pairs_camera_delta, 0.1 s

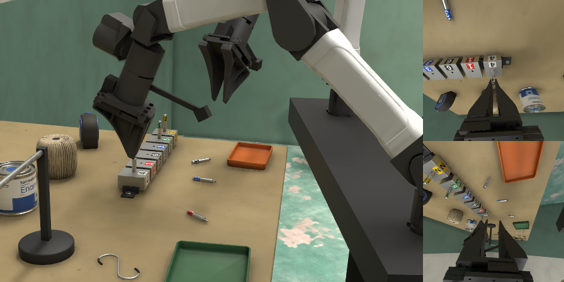R 19 -89 1256, -39 89 -25, 83 22 -52, 24. L -141 19 1138, -39 84 37, -15 34 -93, 7. Camera 461, 4 -95 -32

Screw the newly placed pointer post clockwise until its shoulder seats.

R: position x=+0 y=+0 z=+0 rotation rx=+0.0 ry=+0.0 rz=-0.1 | L: position x=+0 y=+0 z=+1 rotation rx=-3.4 ry=+23.2 rz=+9.0 grip=-7
